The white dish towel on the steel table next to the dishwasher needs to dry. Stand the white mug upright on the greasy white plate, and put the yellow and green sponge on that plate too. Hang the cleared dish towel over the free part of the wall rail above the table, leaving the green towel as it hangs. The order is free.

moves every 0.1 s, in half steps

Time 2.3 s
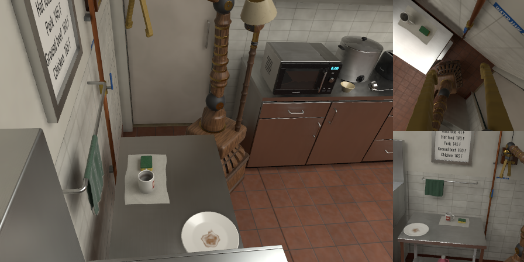C539 R433665661500600500421500561140

R500500500500500500460
R502508490500498500460
R505522477500496500460
R507542457500494500500
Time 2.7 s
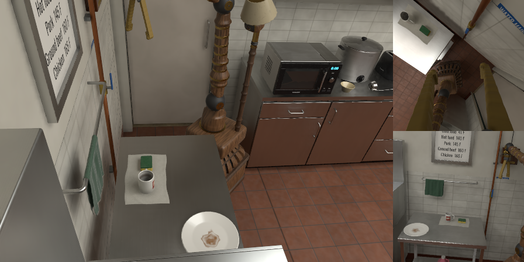C539 R434668657500600500420500560136

R509562439500490500460
R512576425498488500460
R515582419498484500466
R516584417498482500500
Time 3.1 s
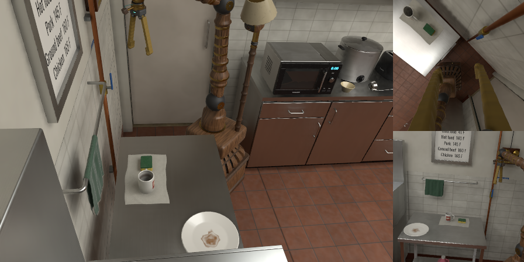C539 R437685641500600501414499551101

R514584415498480500500
R514584415496478499500
R514584415496476499500
R514584415496476501500
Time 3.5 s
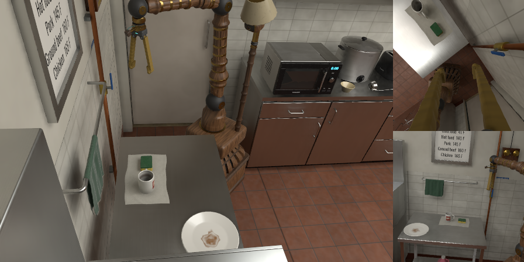C539 R440704622500600501407500536090

R514584415496476499500
R514584415496476499500
R514584415498476500500
R514584417498476500500
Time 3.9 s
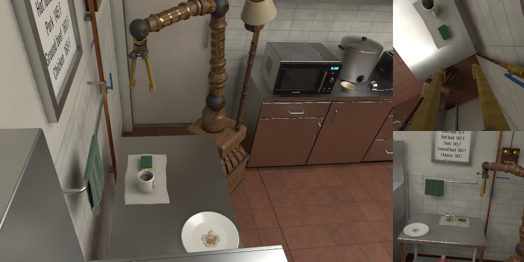C539 R443723603500600502402500518090

R514584417496476499500
R514586417496478499500
R513588419496478499500
R512590423496478499500
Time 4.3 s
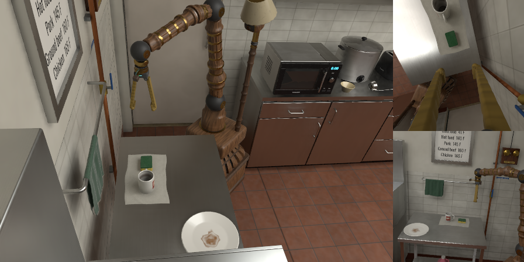C539 R446742585500600501400500501090

R514592427498480500500
R513596429498484500500
R510600435496486499500
R509602439496488499500
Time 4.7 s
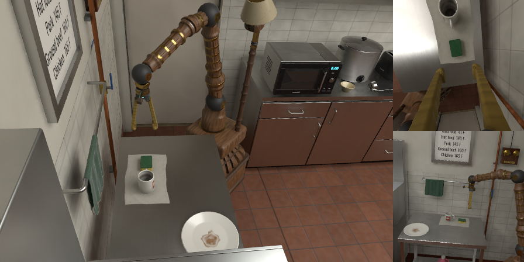C539 R448764570500600501401500489090

R508604442498492500500
R509602447
R508596455
R505580466
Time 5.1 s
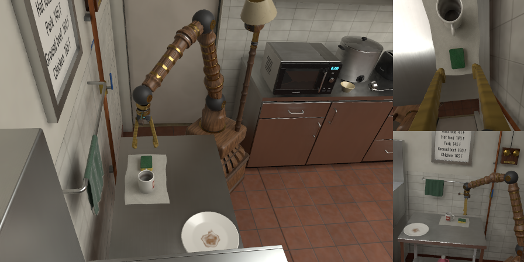C539 R450786559500600501401501486090

R505558477
R503532486
R501510496498500502500
hold
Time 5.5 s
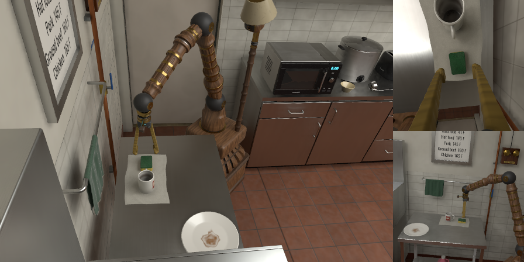C539 R451792557500600500401500486090

hold
R500504500
R504518491
R508538483500502500500
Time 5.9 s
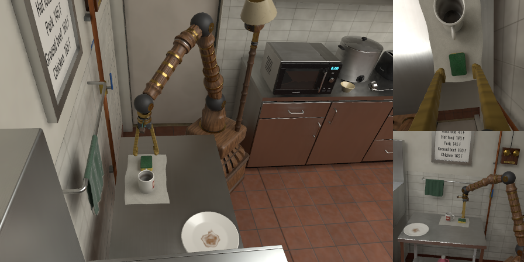C539 R451795555500600500401500486090

R507564487
R504582493500502500500
R501572496
R500550500
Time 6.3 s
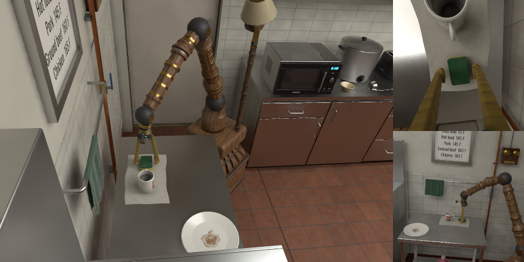C539 R452810554500600501401500488090

R500524500
R500506500
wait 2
R500498500500500500460
R500498500500500500460
R500500500500500500460
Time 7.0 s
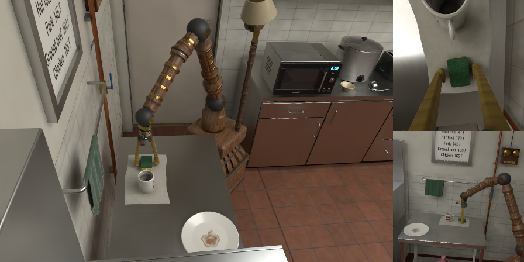C539 R452812554500600500401500488090

hold
hold
R500498500500500500461
hold
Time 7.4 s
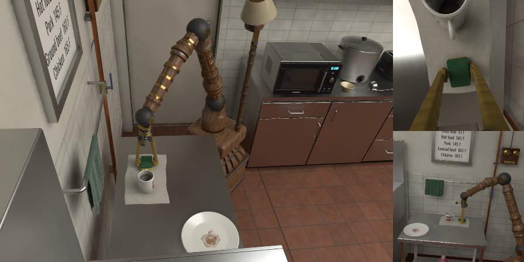C539 R452812554500600500401500488071

hold
hold
hold
hold
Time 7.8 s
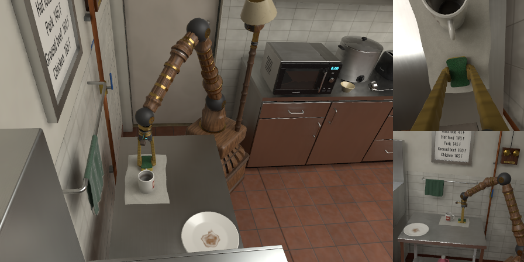C539 R452812554500600500401500488050

hold
R500498500
R502480500
R502458498
R503428495
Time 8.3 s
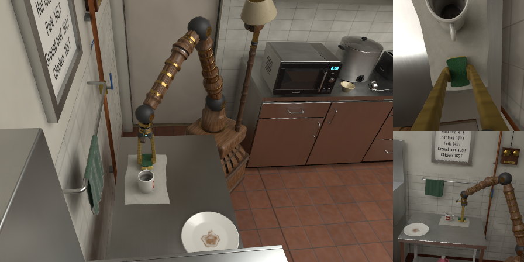C539 R452806554500600500401500488050

R506406493
R513392486
R524394474
R545418450
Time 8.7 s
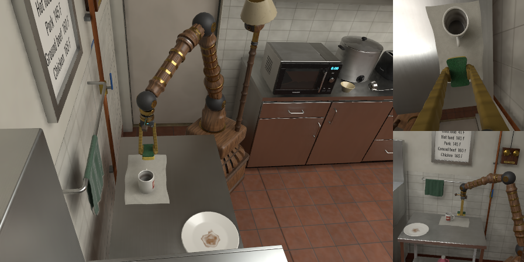C539 R456783549499600500401499488050

R562446429
R575478418
R578498412
R580506411498500498500
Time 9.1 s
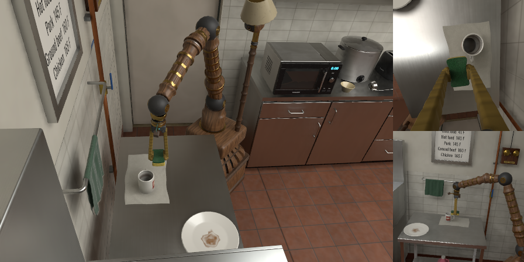C539 R473779531499600501401499488050

R578508410
R578508410
R580510413
R580508413
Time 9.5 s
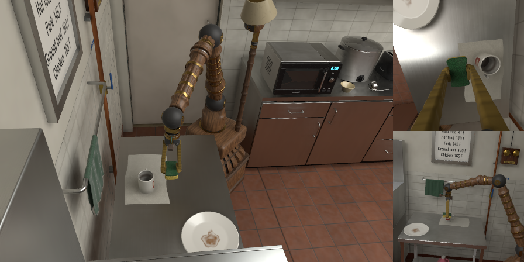C539 R490780511499600501401499488050

R578508412
R578506410
R578506410
R578508412
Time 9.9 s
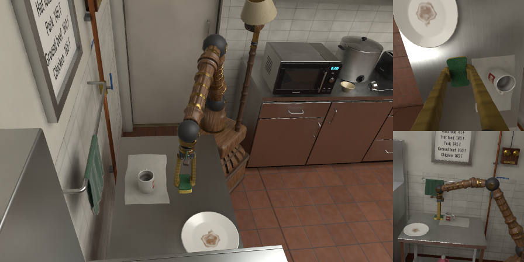C539 R508782491499600501401499488050

R578508412
R578508412
R580508411
R580508413
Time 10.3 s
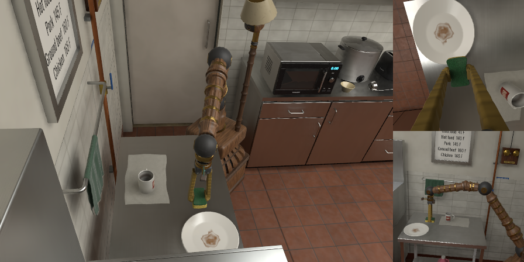C539 R525783472499600501401499488050

R578512412
R578522414
R573534417
R567544424
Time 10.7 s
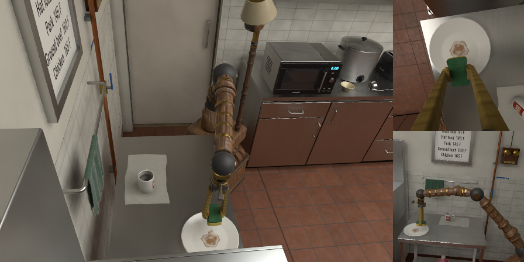C539 R542789453499600501401500488050

R559548435
R543540452
R527528467
R514512484
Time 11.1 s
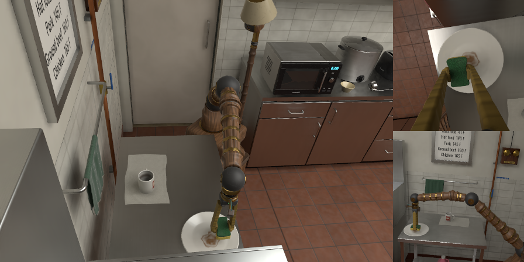C539 R550797444500600501401500488050

R505502497
R500498500
hold
hold
hold
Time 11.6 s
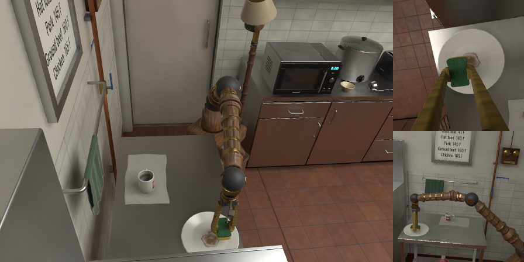C539 R551797444500600500401500488050

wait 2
R500498502
hold
R500498500
hold
R500506500
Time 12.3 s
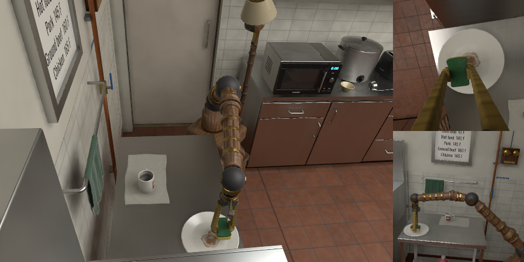C539 R551797444500600500401500488050

R502518498
R502530498
R504540499
R504542499
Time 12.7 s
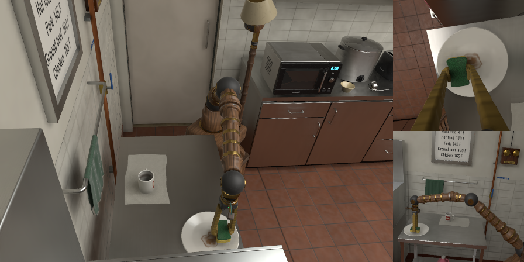C539 R551803443500600500401500488050

R504534499
R502520498
R500510500
hold
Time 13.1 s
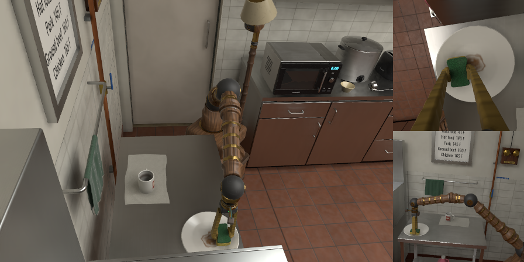C539 R552809443500600500401500488050

hold
hold
R500498500500500500540
R500498500500500500540
R500500500500500500540
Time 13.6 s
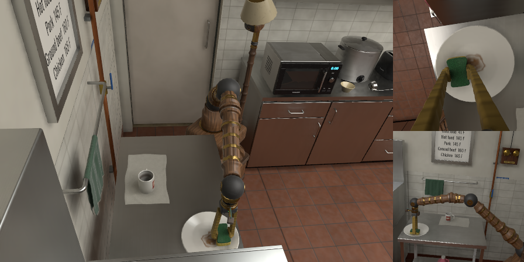C539 R552808443500600500401500488052

R500500500500500500540
R500500500500500500540
R500500500500500500540
R500500500500500500540
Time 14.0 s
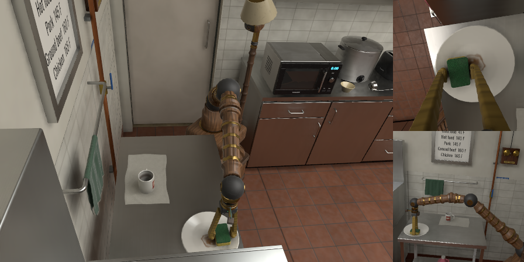C539 R552809443500600500401500488082

R500498500500500500540
hold
hold
hold
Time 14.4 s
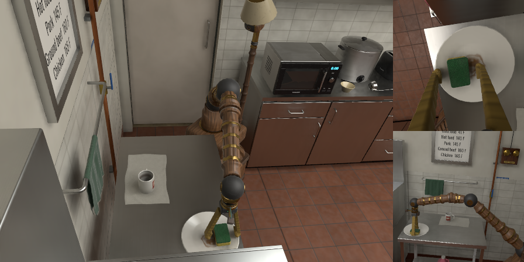C539 R552808443500600500401500488117

hold
R500490500
R500470500
R495444503
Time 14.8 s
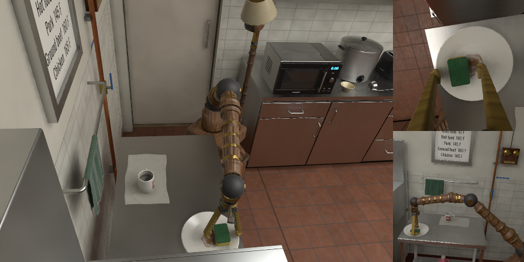C539 R552806443500600500401500488122

R488420510
R471412522
R449418538
R429436552
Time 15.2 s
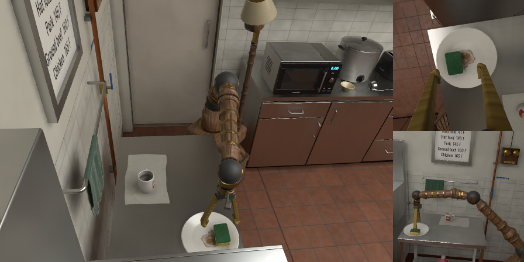C539 R545788448500600500401500488122

R415462562
R408478566
R406486568
R408488568
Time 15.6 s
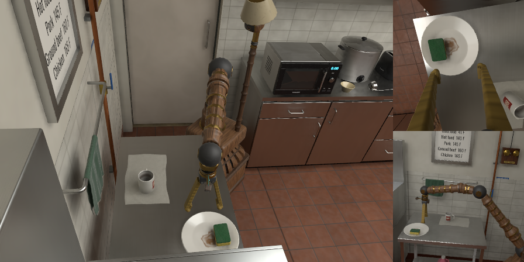C539 R526782462501600499401501488122

R408488568
R406488568
R406488568
R408490568
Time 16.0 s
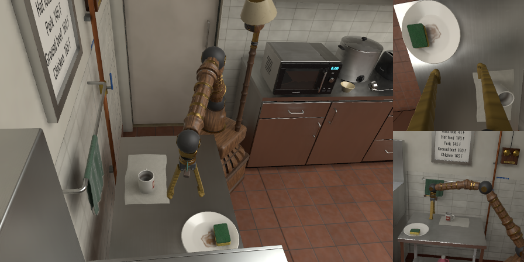C539 R505780477501600499401501488122

R408488568
R406488568
R406492566
R408496566
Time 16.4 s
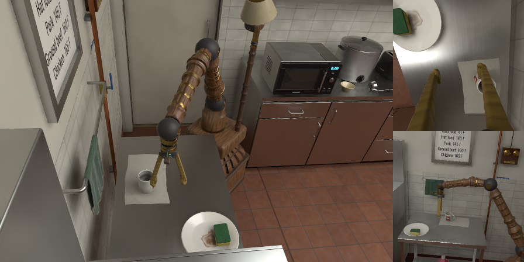C539 R484778492501600499401501488122

R408500568
R410506567
R418512560
R432514549
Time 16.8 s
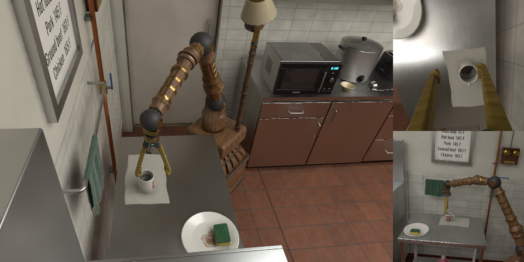C539 R465779506501600499401501488122

R452512535
R471508520
R490504508
hold
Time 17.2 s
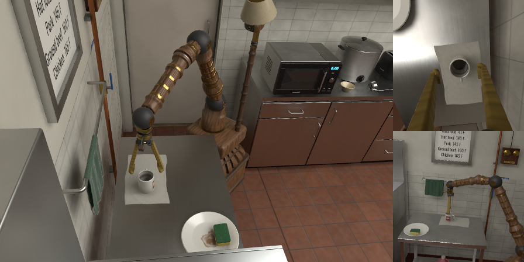C539 R458781511501600500401501488122

hold
hold
hold
R500520500
